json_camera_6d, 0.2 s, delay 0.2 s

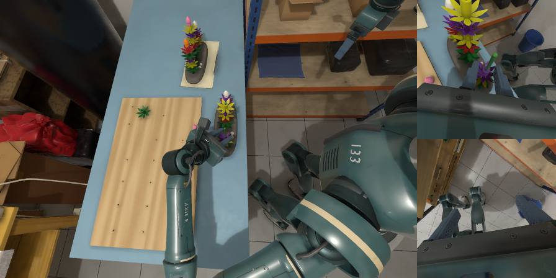R 443 -296 576, 8 33 94, 73 -66 17, 110. L 51 -11 598, 59 -32 74, 72 63 -30, 30. Base. Camera 681, -9 -33 -94
{"right": {"position": [0.443, -0.296, 0.576], "rotation": [-0.675, -0.674, 0.299, 0.733, -0.659, 0.168], "gripper": 0.110}, "left": {"position": [0.051, -0.011, 0.598], "rotation": [0.371, -0.709, -0.600, 0.719, 0.628, -0.297], "gripper": 0.030}, "base": [0.000, 0.000, 0.000]}

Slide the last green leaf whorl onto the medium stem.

{"right": {"position": [0.443, -0.296, 0.576], "rotation": [-0.675, -0.674, 0.299, 0.733, -0.659, 0.168], "gripper": 0.110}, "left": {"position": [0.036, -0.002, 0.580], "rotation": [0.371, -0.709, -0.600, 0.719, 0.628, -0.297], "gripper": 0.030}, "base": [0.000, 0.000, 0.000]}
